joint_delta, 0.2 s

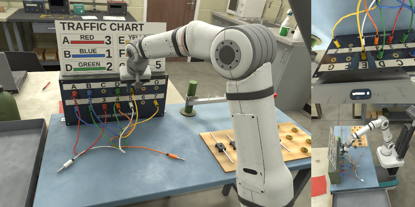R joints -17 20 92 -14 44 29, 669 148 1036, 45 -4 -89, 8 100 -1, 23. Torso joints 407. Base. Camera -108 362 1464, 79 -33 -52, -34 -94 8

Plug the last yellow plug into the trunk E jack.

R485467520467530583504 B500500500
